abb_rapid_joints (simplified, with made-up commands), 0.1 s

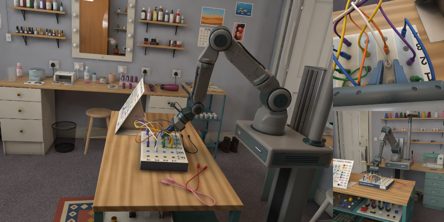R joints 7 46 -15 131 -23 -39 18, 534 -155 876, 65 -10 -75, -15 -99 0, 21. Torso joints 590. Base. Camera 774 1093 1393, -18 -94 -29, -98 16 9
MoveAbsJ [7.5,45.9,-15.3,130.5,-22.7,-39.4,17.9], v10, fine, tool0;
g_MoveTo 20.9;
Set_torso [589.6];
Set_base [0.0,0.0,0.0];

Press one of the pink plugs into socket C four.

MoveAbsJ [7.7,42.1,-15.4,132.5,-23.8,-37.8,18.1], v200, fine, tool0;
Set_base [0.1,0.0,0.0];
